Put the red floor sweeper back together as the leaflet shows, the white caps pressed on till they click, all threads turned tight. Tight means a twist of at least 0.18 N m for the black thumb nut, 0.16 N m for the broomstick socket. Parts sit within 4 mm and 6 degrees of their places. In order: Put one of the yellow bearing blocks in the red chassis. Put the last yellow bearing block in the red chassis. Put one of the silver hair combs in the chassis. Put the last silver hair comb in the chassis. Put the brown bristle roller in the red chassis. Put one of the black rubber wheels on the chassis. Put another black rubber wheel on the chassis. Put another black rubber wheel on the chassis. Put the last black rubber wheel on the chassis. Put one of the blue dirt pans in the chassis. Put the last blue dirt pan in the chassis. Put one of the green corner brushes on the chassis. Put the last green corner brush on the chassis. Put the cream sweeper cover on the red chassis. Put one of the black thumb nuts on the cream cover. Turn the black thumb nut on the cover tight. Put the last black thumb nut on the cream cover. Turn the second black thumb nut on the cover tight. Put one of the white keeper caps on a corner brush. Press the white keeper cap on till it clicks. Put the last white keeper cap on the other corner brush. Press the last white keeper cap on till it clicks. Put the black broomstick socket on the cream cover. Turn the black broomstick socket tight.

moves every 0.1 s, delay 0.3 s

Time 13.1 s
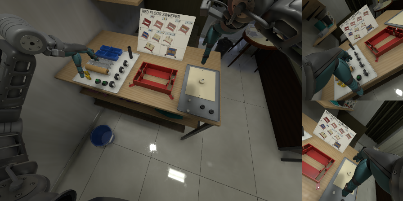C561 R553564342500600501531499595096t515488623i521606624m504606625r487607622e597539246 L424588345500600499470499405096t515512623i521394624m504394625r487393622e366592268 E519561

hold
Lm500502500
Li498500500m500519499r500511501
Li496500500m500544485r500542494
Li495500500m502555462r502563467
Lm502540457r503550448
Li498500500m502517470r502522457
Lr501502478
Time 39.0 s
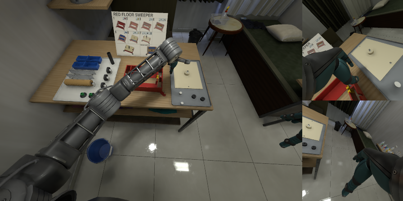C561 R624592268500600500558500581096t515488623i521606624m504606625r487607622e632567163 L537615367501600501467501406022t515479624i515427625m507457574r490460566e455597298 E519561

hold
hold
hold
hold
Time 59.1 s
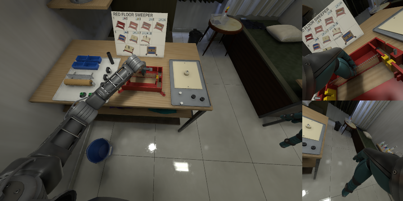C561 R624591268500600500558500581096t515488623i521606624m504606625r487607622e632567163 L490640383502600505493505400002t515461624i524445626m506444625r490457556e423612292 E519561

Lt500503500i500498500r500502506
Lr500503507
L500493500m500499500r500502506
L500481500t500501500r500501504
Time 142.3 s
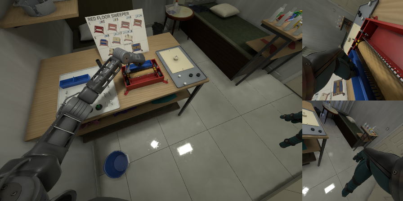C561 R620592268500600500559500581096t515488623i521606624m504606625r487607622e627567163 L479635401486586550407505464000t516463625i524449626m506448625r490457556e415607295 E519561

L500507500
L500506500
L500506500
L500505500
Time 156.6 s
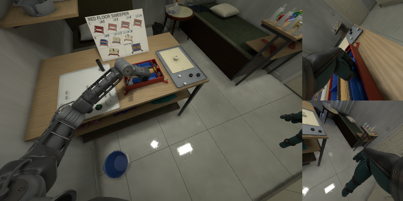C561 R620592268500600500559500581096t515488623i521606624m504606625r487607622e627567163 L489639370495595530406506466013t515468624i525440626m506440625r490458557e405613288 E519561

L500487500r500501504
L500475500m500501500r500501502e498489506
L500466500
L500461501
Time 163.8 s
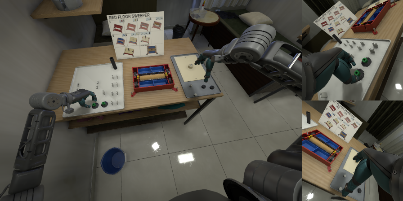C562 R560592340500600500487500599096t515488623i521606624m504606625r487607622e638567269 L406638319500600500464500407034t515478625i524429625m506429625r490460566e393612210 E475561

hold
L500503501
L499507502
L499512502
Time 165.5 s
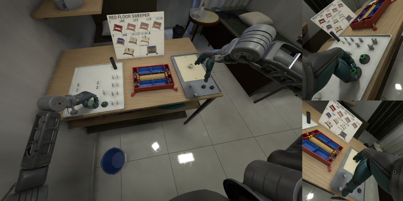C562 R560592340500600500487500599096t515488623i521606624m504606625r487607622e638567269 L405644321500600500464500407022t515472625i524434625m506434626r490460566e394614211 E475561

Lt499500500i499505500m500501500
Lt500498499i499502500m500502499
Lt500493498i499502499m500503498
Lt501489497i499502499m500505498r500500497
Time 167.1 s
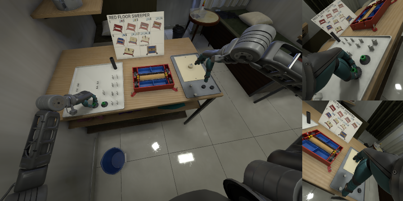C562 R560592340500600500487500599096t515488623i521606624m504606625r487607622e638567269 L405641321500600500465500406012t515467625i524440626m506440626r490459559e394613211 E475561

L552488518500481500500
L553491519500480500500t501491497m500505498r500499499
L553492519500479500500t501490497
L553492518500479499500
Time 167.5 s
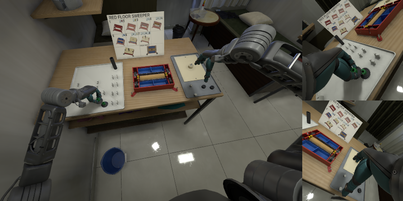C562 R560592341500600500487500599096t515488623i521606624m504606625r487607622e638567269 L420633326500600500484500401012t515467625i524440626m506440626r490458557e400614219 E475561

L553493518501480499500t501491498i499505498r500500499
L553495519500480500500
L549499517500482500500e538492530
L542503515500484500500
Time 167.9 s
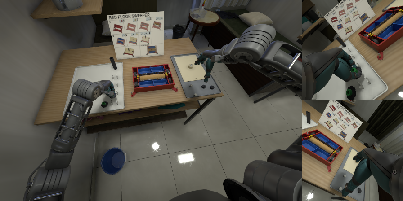C562 R560592341500600500487500599096t515488623i521606624m504606625r487607622e638567269 L442629333500600500513500401012t515467624i524440626m506440626r490457557e413614232 E475561

L529509510500488500500
L517514506500493500500
L507513502
L502507500
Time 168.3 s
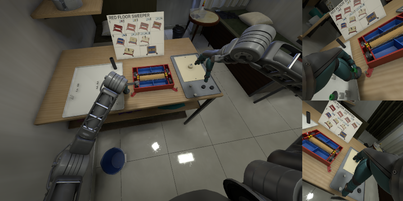C562 R560592340500600500487500599096t515488623i521606624m504606625r487607622e638567269 L462630340500600500539500408012t515467625i524441625m506441626r490457556e427612242 E475561

hold
hold
hold
L500502499
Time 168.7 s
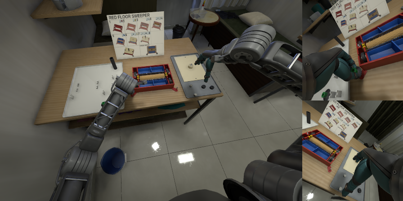C562 R560592340500600500487500599096t515488623i521606624m504606625r487607622e638567269 L464634341500600500541500409012t515467625i524441625m506441626r490457556e429613242 E475561

L500505499
L500506499
L500505499
L500504500
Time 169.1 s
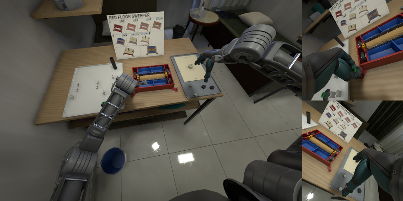C562 R560592340500600500487500599096t515488623i521606624m504606625r487607622e638567269 L464635341500600500541500409012t515467625i524441625m506441626r490457556e429613242 E475561

L500503500
L500504500
L500504500
L500505500
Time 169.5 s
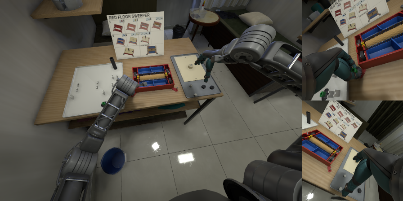C562 R560592341500600500487500599096t515488623i521606624m504606625r487607622e638567269 L464636341500600500541500409012t515467625i524441625m506441626r490457556e429614241 E475561

L500505500
L500506500
L499506500
L499506500
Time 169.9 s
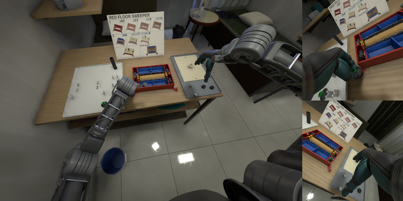C562 R560592341500600500487500599096t515488623i521606624m504606625r487607622e638567269 L464638341500600500541500409012t515467625i524441625m506441626r490457556e430615241 E475561

L500506500i500504499
L500506500
L500506500
L500506500
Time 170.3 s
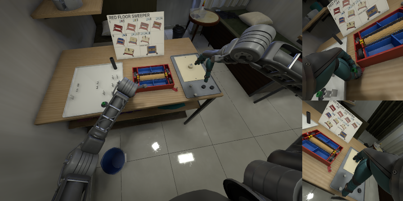C562 R560592341500600500487500599096t515488623i521606624m504606625r487607622e638567269 L464641341500600500541500409012t515467625i524441625m506441626r490457556e430616240 E475561

L500506500
L500505500
hold
hold
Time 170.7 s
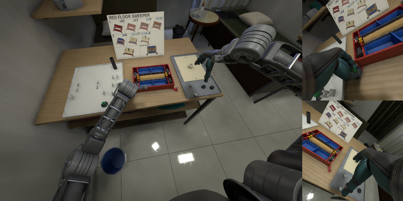C562 R560592341500600500487500599096t515488623i521606624m504606625r487607622e638567269 L464643341500600500541500409011t515467625i525441625m506441626r490457556e430616240 E475561

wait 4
L501499500
hold
hold
hold
Lt501493498i499503499m500503499
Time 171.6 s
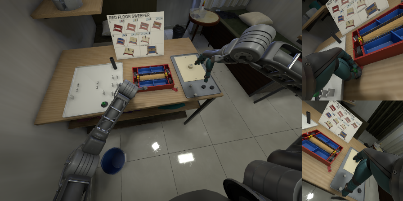C562 R560592340500600500487500599096t515488623i521606624m504606625r487607622e638567269 L464644340500600500541500409011t515467625i525441625m506441626r490457556e430617240 E475561

Lt500498500i500501500m500501500
Lt500501500i500499500m500499500
Lt500503500i500497500m500497500
Lt500505500i500495500m500495500
Lt500507499i500491499m500491499r500502504
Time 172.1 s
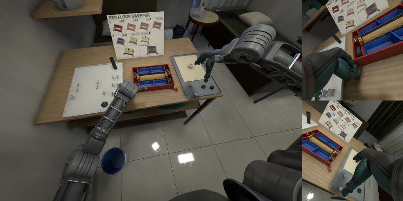C562 R560592341500600500487500599096t515488623i521606624m504606625r487607622e638567269 L464644341500600500541500409014t515469625i525440626m506439626r490457556e430617240 E475561

Lt500505500i499494500m500494500r500503506
Lt500502500m500497500r500502508
L499499500
L498489499r500500504
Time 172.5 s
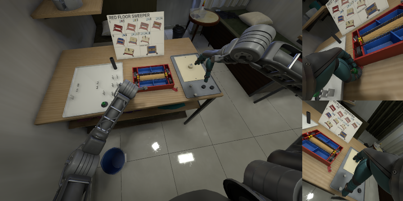C562 R560592340500600500487500599096t515488623i521606624m504606625r487607622e638567269 L464644341500600500541500409028t515475624i524432625m507432625r490459559e430617240 E475561

L496477496
L486470486500501500500
L474470475500502500500e470498487
L463472465500503500500
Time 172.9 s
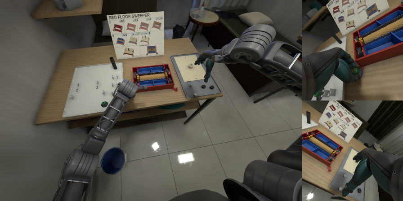C562 R560592341500600500487500599096t515488623i521606624m504606625r487607622e638567269 L463638339500600500540500409028t515475625i524431626m507431626r490460566e429616240 E475561

L458475461499504500500
L456478459499504500500
L456479458499504500500
L456479457499504500500
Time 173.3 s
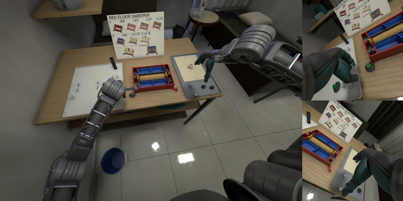C562 R560592340500600500487500599096t515488623i521606624m504606625r487607622e638567269 L450628327500600501537501407028t515475625i524431626m507431626r490460566e415616232 E475561

L456479457499504500500
L456480458500504500500
L456480458500504500500
L456479458499504501500e470488458
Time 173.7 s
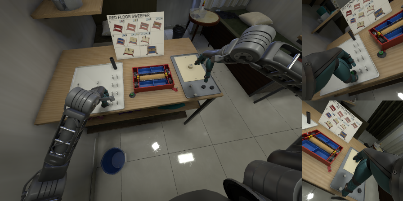C562 R560592340500600500487500599096t515488623i521606624m504606625r487607622e638567269 L432619310500600500531500405028t515475625i524431626m507431626r490460566e401617217 E475561

L456479458499504501500
L456479459499504500500
L457480459499504500500
L456480459499504500500
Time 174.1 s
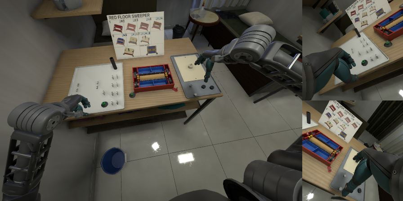C562 R560592341500600500487500599096t515488623i521606624m504606625r487607622e638567269 L412609290499600501525501403028t515475625i524431626m507431626r490460566e389613199 E475561

L456479459499504500500
L456479459500504500500
L457480459500504500500e496488460
L460481462499503500500e500494469
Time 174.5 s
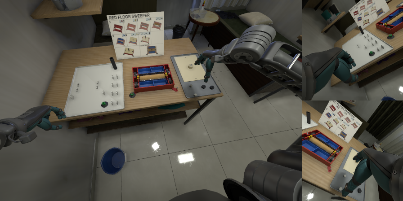C562 R560592340500600500487500599096t515488623i521606624m504606625r487607622e638567269 L396602275500600500520500402028t515475625i524431626m507431626r490460566e381606180 E475561

L465483467499503500500
L473486475
L480491482
L489495490500501501500
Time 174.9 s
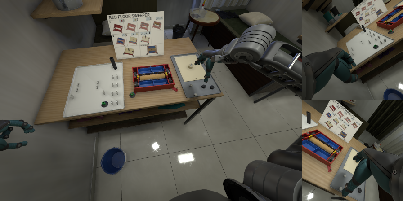C562 R560591341500600500487500599096t515488623i521606624m504606625r487607622e638566269 L378593258500600500514500401028t515475625i524431626m507431626r490460566e381602166 E475561

hold
hold
hold
hold
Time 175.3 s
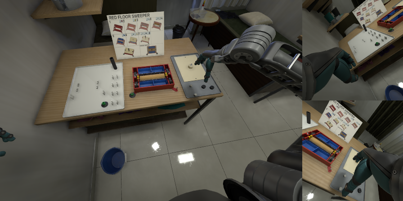C562 R560592341500600500487500599096t515488623i521606624m504606625r487607622e638567269 L374591255500600501513501401028t515475625i524431626m507431626r490460566e382603164 E475561

R498500500500500501500
R493500499499500503500
R486501497498500507500
R479501496496500511500
R472501493494500514500
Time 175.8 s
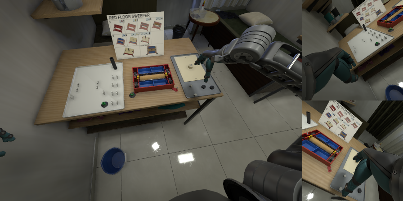C562 R559592340498600499487500599096t515488623i521606624m504606625r487607622e638567269 L374591255500600500513500401028t515475625i524431626m507431626r490460566e381603164 E475561

R464499491492500518500
R458497488490501521500
R453494486487502525500
R448491483484504528500
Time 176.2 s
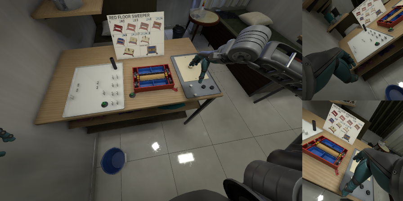C562 R549592338483598493486504599096t515488623i521606624m504606625r487607622e637566271 L374591255500600500513500401028t515475625i524431626m507431626r490460566e381603164 E475561

R445485480480505531500
R443479478475506533500
R444473478470507534500
R445467479465509535500
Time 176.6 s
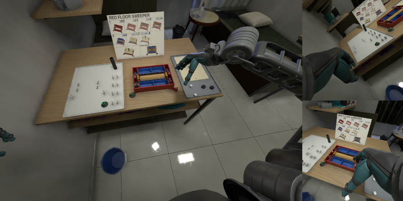C562 R528588331449583476486519597096t515488623i521606624m504606625r487607622e634565276 L374591255500600500513500401028t515475625i524431626m507431626r490460566e381603164 E475561

R449461483460511536500
R454456488455512536500e488506516
R460454496450512535500
R466455505445512534500
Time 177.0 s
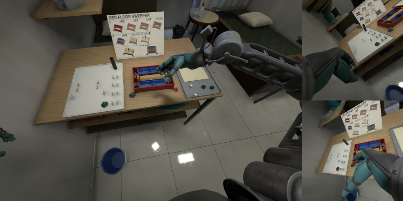C562 R503575321416533458478551583096t515488623i521606624m504606625r487607622e629565282 L374591255500600500513500401028t515475625i524431626m507431626r490460566e381603164 E475561

R473458516441513533500
R479466526437513532500
R485476534434512531500
R490488540433512530500
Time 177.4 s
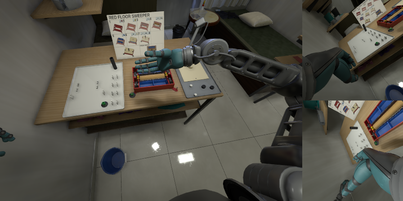C562 R486551323413454483451582529096t515488623i521606624m504606625r487607622e623567289 L374591255499600500513500401028t515475625i524431626m507431626r490460566e381603164 E475561

R494500544433513528500
R497512543433513527500
R500518540436514527500e482509512
R502520535440515526500e483508511
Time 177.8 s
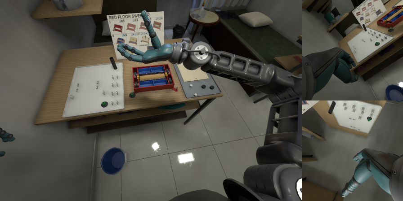C562 R483543339438435544422559477096t515488623i521606624m504606625r487607622e615572296 L374591255499600500513500401028t515475625i524431626m507431626r490460566e381603164 E475561

R505520528444516524500
R505525520446516522500
R504529511448516520500
R503533502450516518500
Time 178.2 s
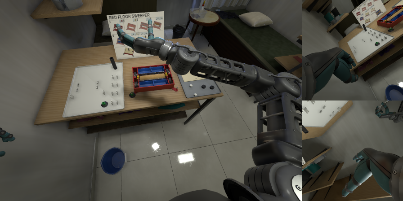C562 R484552357470483594405496469096t515488623i521606624m504606625r487607622e607576300 L374591255500600500513500401028t515475625i524431626m507431626r490460566e381603164 E475561

R502534494453516515500e486503507
R502533488456516512500e485501507
R502530482460515510500e486501506
R502528477463515507500
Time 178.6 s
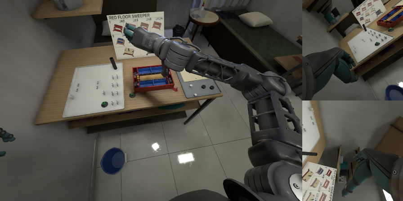C562 R487567360487547587409459508096t515488623i521606624m504606625r487607622e600578304 L374591255500600500513500401028t515475625i524431626m507431626r490460566e381603164 E475561

R502525474466514505500
R502521474469513503500
R503518475473511501500
R504513476477510499500
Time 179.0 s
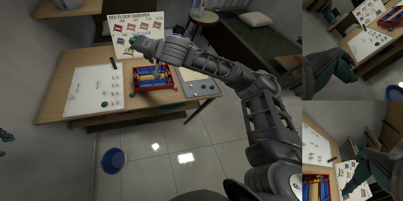C562 R488581351493586551421464550096t515488623i521606624m504606625r487607622e595579306 L374591255500600500513500401028t515475625i524431626m507431626r490460566e381603164 E475561

R504511478481508499500
R503508481485507499500
R503506484488505498500
R502503488491504498500
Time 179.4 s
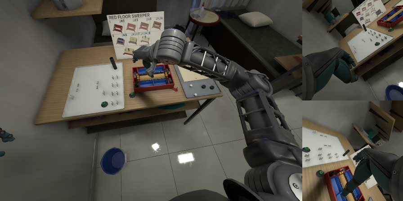C562 R489589339497598517431486571096t515488623i521606624m504606625r487607622e591580307 L374591255500600500513500401028t515475625i524431626m507431626r490460566e381603164 E475561

R501502493494502499500
hold
hold
R500500500
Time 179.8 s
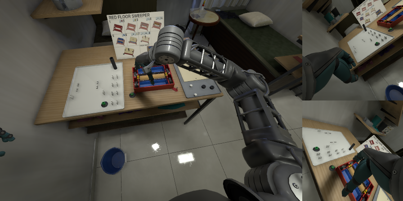C562 R490591333500600502437499577096t515488623i521606624m504606625r487607622e589580308 L374591255500600500513500401028t515475625i524431626m507431626r490460566e381603164 E475561

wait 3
Ri501500500r500489501
Ri502500500m501500500r500458494
Ri502500500m502500500r502437467
Rm502500500r503450448
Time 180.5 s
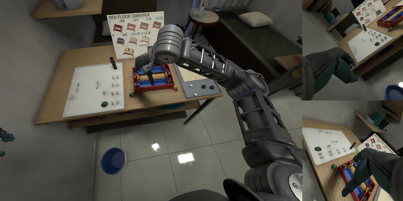C562 R490591332500600500437500577096t515488623i521606624m504606625r488604622e589580308 L374591255500600500513500401028t515475625i524431626m507431626r490460566e381603164 E475561

Rr502479458
Rr501497480
Rr500499493
Rt500501500i500499500m500499500r500500495
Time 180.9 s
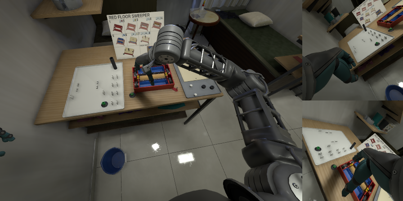C562 R490591332500600500437500577096t515488623i523606624m506606625r490540575e589580308 L374591255500600500513500401028t515475625i524431626m507431626r490460566e381603164 E475561

R496502499t500512501i500485501m500488500
R489506498
R479512497t500514501i501487500m500488500
R471516497t500511500i501489500m500488500
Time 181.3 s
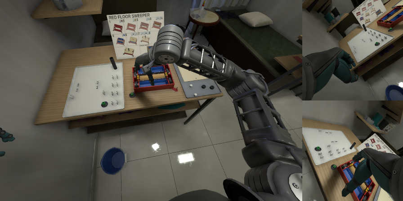C562 R490591332500600500437500577096t515491624i523600625m506603625r490540567e589580308 L374591255500600500513500401028t515475625i524431626m507431626r490460566e381603164 E475561

R464520495500501500500t500512500i500488500m500488500
R459523495t500513500i500488500m500488500
R457524494500500500500t500512500i500489500m500488500
R456524494t500510500i500495500m500489500
